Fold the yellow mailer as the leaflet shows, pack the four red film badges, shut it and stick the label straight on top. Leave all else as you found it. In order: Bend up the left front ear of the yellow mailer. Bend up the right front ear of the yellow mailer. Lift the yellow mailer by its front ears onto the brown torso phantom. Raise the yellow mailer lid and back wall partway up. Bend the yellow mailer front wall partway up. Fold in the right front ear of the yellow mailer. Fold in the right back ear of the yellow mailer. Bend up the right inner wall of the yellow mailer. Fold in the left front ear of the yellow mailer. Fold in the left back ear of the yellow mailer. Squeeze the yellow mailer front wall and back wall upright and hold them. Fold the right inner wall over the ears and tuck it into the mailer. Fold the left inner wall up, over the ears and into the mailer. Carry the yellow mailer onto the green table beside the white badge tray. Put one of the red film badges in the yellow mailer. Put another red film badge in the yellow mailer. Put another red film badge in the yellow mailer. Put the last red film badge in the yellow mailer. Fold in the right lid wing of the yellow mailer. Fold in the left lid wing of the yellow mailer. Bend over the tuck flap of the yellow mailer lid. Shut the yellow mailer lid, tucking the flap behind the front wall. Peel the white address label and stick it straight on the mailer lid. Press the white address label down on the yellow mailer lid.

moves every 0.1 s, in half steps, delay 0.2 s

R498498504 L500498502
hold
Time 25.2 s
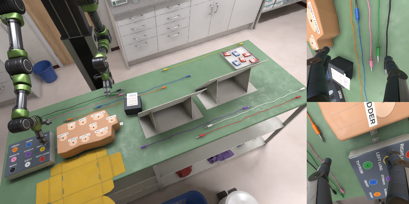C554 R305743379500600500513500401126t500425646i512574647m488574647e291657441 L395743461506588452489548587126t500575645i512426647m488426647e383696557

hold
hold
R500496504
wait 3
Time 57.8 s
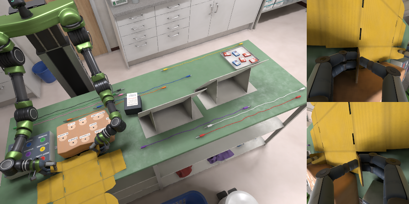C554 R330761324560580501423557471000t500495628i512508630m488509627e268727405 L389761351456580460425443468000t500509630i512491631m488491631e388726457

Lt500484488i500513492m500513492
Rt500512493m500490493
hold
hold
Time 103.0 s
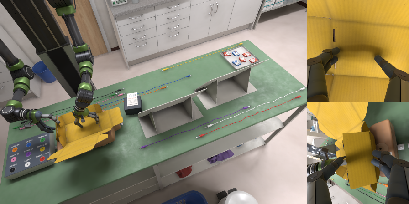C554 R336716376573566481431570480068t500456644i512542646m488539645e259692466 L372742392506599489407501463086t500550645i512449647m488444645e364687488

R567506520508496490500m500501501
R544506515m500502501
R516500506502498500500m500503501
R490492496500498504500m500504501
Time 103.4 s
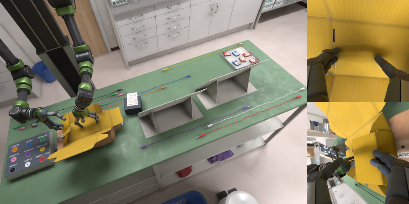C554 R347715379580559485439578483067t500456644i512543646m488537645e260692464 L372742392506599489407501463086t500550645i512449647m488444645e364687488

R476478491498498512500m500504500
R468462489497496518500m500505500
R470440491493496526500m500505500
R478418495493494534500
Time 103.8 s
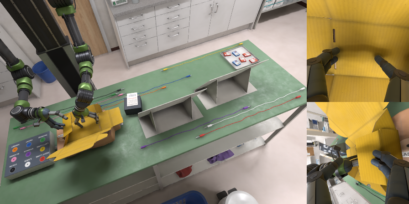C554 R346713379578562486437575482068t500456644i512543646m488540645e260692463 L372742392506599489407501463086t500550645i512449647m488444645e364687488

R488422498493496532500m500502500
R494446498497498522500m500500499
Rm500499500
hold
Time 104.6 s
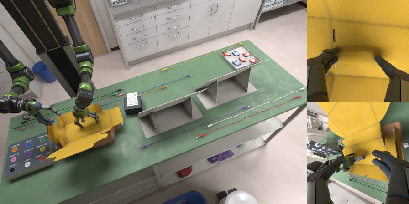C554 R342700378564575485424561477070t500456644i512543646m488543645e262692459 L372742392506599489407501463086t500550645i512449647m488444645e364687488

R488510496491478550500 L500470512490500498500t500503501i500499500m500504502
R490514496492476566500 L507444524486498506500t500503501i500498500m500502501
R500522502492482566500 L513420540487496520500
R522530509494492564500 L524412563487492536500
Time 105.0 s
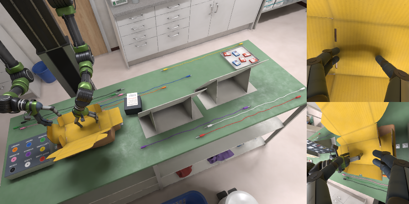C554 R340702377549587487415543468070t500456644i512543646m488543645e265690453 L372739393506599485407500463087t500553645i512449647m488448647e364689491

R546538515492496558500 L532410585485488548500
R560548516493500550500 L531418619484484556500
R562558514495500540500 L524428643484482558500
R548572507497500526500 L516448638487484552500
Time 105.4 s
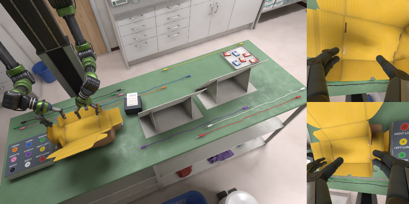C554 R345708378517597485407511464070t500456644i512543646m488543645e274688447 L376724405484596476413475459089t500554646i512448647m488447646e364691502

R534582499498500516500 L509470610491490544500
R522596493 L506504574495496534500
R516604490500500504500 L505536544497502528500
R512606492 L507574526501506520500
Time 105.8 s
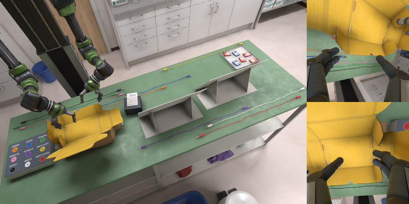C554 R352721379504599484407498464070t500456644i512543646m488543645e279686445 L378718424461586468426450455089t500554646i512448647m488448646e359692516

R508602496502500502500 L506592514502506514500
R504592498504500502500 L504576510502504508500
R500578500506500502500 L500544506
R498552502
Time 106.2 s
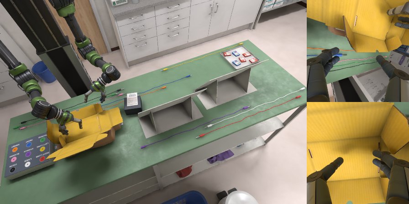C554 R354738377503599486407497464070t500456644i512543646m488543645e280686445 L379731427451582470430443457089t500554646i512448647m488448646e360692515

hold
Rt500499501
Rm500498501
hold
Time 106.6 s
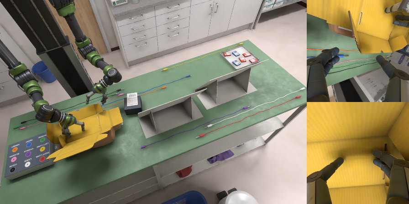C554 R355742377503599487407498464069t500457643i512543646m488544644e281685443 L379733428451582470430442457089t500554646i512448647m488448646e360692515

Rt500498501
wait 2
Rm500497502 L500498498
Rt500498502 L500498496
hold
Rt500497502m500497502 L500500498
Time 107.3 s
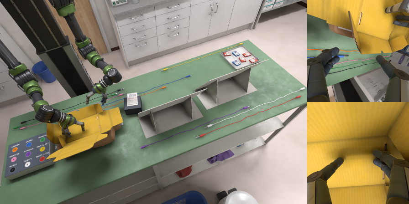C554 R355742377503599488407498464070t500457644i512543646m488544645e281685443 L379733428451582470430442457089t500554646i512448647m488448646e360692515

Rt500497501
hold
Rm500497501
Rt500495502i500502501m500499503 L502504492500502500500
L503512480500506500500
Rt500494502 L507514466500508500500
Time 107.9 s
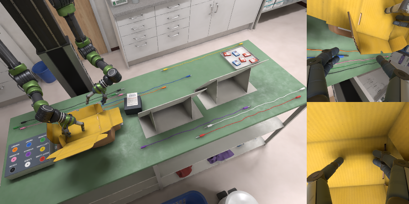C554 R355742377503599488407498464069t500456645i512543646m488543645e281685443 L379732428451582470430442457089t500554646i512448647m488448646e360692514

Rm500500502 L511508458
Rt500493501 L513496454500504500500
Rm500501502 L511482452
Rt500492500 L503468450
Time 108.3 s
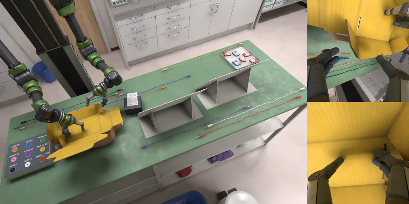C554 R354742377503599488407498464070t500456646i512545647m488543647e281685443 L380734422450582471429442460089t500554646i512448647m488448646e365692509

L491458450
Rt500492500m500502501 L477452449
Rt500491500m500503501 L466452447
L459456449
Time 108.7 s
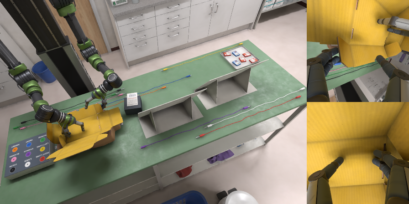C554 R354742377503599488407498464070t500456646i512545647m488543647e281685443 L380729415450582472428443460089t500554646i512448647m488448646e368691504

Rt500491499m500504501 L453466455
Rt500490499 L451484457
L455506455
Rm500504501 L457526459
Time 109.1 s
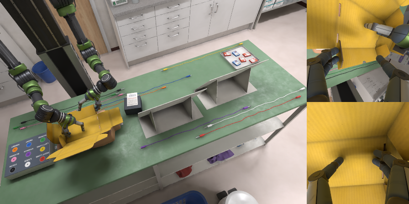C554 R354742377503599488407498464072t500454646i512545647m488543647e281685443 L373722407450582472428443460090t500554646i512447647m488446646e367690501

Rm500505501 L455540467
Rt500494500 L455546481
L460542495m500502501
L472532505
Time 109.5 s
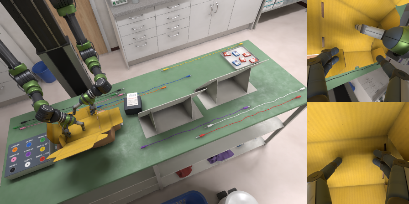C554 R355742377502599488407498464074t500453645i512545647m488543646e281685443 L366726400450582472428443460090t500554646i512447647m488446646e367690499

Rt500495500m500506501 L484518506
L498500496
Rt500495501 L507478482
Rt500495501 L525460475
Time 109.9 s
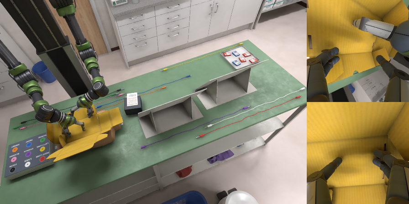C554 R355742377503599487407498464074t500453645i512545647m488544646e281685443 L361731401450582472428443460089t500554646i512447647m488447647e365691501

Rt500495501 L545448475
R494522504m500506502 L566448486
R494518504498500502500t500496501 L582456502
R494504506496500500500 L595472521m500499500
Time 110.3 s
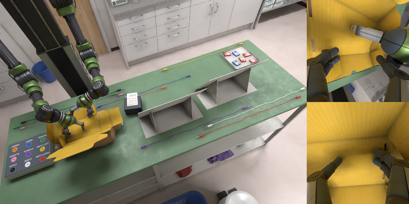C554 R355742377503599488407498464074t500453646i512545647m488544646e281685443 L366725397450582472428442460089t500554646i512447647m488448647e368689496

R492484512492500498500m500507501 L605486541
R489474530492498498500 L615504537492500496500
R484472554t500503499i500497500m500498499 L626520512476500491500
R480480567t500515498i500490499m500486498 L619532477458500483500
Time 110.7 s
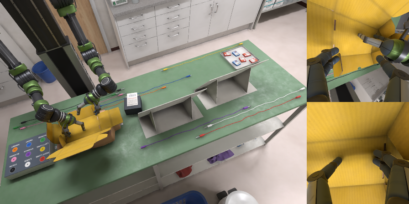C554 R354741378503599486407497464079t500450646i512545647m488548648e279686446 L382720400450582472429442460090t500554646i512447647m488447647e374688494

R480494563502500500500t500500499i500501500m500501499 L600540445445500478500
R485514542504500502500t500503500i500499500m500498500 L576538426443500476500
R493540522508502502500t500496500i500505500m500504500 L556536420447500477500
R496550508508502502500i500503500 L534534419460498483500
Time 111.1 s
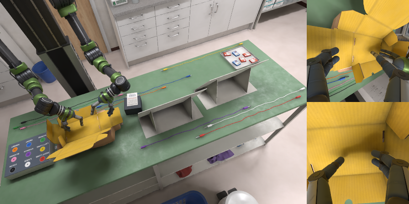C554 R351738387504599484407497463068t500457645i512541646m488543647e274689453 L401725396456577453424441474090t500554646i512447647m488447647e382685490

R498536502506500502500 L508538416472498489500
L492532430484498492500
Rt500498501 L491522454
R494524502500500502500t500497501m500499501 L495510478
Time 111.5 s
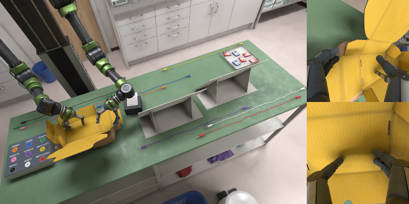C554 R351742389503599487407498464071t500456645i512544646m488545646e274689452 L407731382463568436419443487090t500554646i512447647m488447647e388679481

hold
Rm500499502
Rt500496501m500499502
L496500498
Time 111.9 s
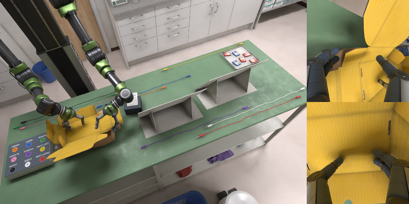C554 R351742389503599488407499464072t500456645i512544646m488545646e274689452 L406733378464567435418444488090t500554646i512447647m488447647e388678479

Rm500499502 L478504487
Rt500496501 L457504479
Rt500495501 L452500487
L460492505
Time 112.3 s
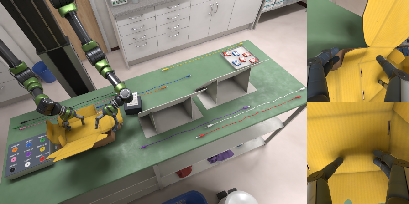C554 R351742389503599488407498464072t500456645i512544646m488545646e275689452 L404733377464567435418444488090t500554646i512447647m488447647e387679479

Rt500495501 L467480523
L467468533m500501500
Rt500495501 L459464533m500503500
L451464525504500502500
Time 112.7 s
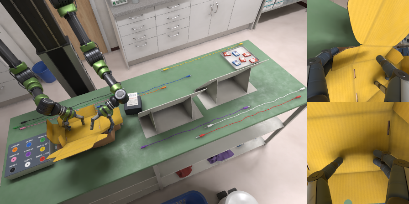C554 R351742389503599488407498464072t500455645i512544646m488544646e275689452 L398732378465567435418445488091t500554646i512447647m488445647e382683484

Rt500494501 L442470516510500506500
Rm500500502 L438476506518500509500m500503500
L434488498526500511500
L434496490532500513500
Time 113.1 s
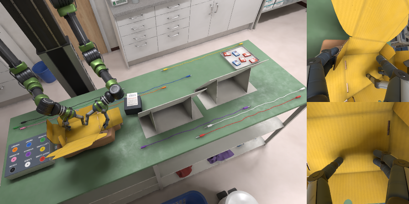C554 R351742389503599488407498464072t500455646i512544646m488544646e275689452 L389726382464569437418444486090t500554646i512447647m488446647e376686490

Rt500494500 L433506482532500513500
L435514478530500513500m500503500
Rm500501501 L443522472526500509500m500501500
Rt500493500 L451528471520502507500i500501500m500499500
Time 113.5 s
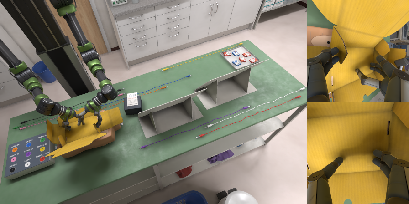C554 R351742389503599488407498464072t500455646i512544646m488544647e275689452 L378726381459576450422442476090t500554646i512446647m488448647e374686487

L467528469512502506500
L481524473
Rm500502501 L491516482502500502500
L498502496
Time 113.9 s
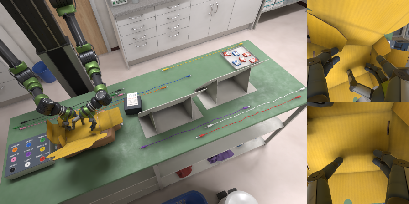C554 R351742389503599488407498464072t500455646i512544646m488544647e275689452 L371730376455579459425441470089t500554646i512447647m488448647e374683481

L498482516
Rt500493500m500503501 L499464532
L515450544
L535444547
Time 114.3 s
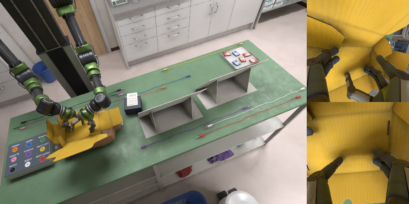C554 R351742389503599488407498464072t500455646i512544646m488544647e275689452 L370729376455579459425441470089t500554646i512447647m488448647e373684483

L559452548
L579464548
Rm500504501 L607476545
L623484542
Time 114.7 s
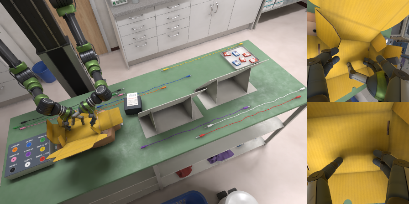C554 R351742389503599488407498464072t500455646i512544646m488544646e275689452 L376721384455579459425441470089t500554646i512447647m488448647e374686488

L599490531
Rm500504501
Rt500492500m500504501
L504500500
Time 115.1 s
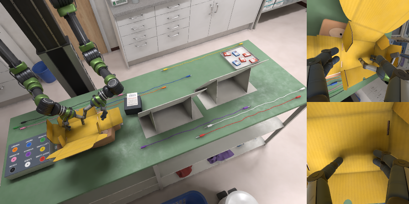C554 R351742389503599488407498464072t500455645i512544646m488544646e275689452 L392718390455579459425441470089t500554646i512447647m488448647e379685487

hold
hold
Rt500492500 Lt500503500i500497500m500497500
Rm500505501 Lt500516498i500485498m500484498
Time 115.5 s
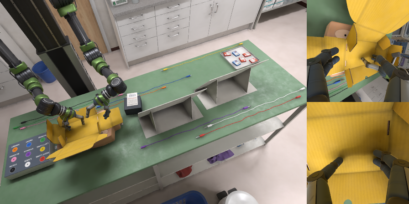C554 R351742389503599488407498464072t500455645i512544646m488544646e275689452 L394718391455579459425441470089t500554646i512447647m488448647e381684487

Lt500530493i500468493m500471494
Rt500491500 Lt500538486i500458484m500459485
Rm500505502 Lt500533483m500465483
Lt500521487i500480488m500478487
